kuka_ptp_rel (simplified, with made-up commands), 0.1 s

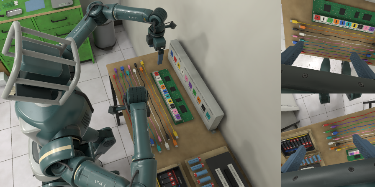R joints 123 46 -90 122 -58 97 -101, 319 -150 283, 0 0 -100, 0 100 0, 110. L joints 114 35 -96 79 -72 102 -136, 516 200 281, 0 0 -100, 0 -100 0, 110. Torso joints 343. Base. Camera 207 -551 1112, 17 54 -82, 95 -30 0

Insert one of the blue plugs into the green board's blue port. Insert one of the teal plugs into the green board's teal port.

R: PTP_REL {A1 0.07, A2 -0.04, A3 0.04, A4 0.07, A5 0.06, A6 0.00, A7 0.11}
L: PTP_REL {A1 0.05, A2 0.12, A3 0.02, A4 0.17, A5 0.02, A6 0.00, A7 0.06}
SET_base({forward 8.4, left -10.4, turn_left 0.44})
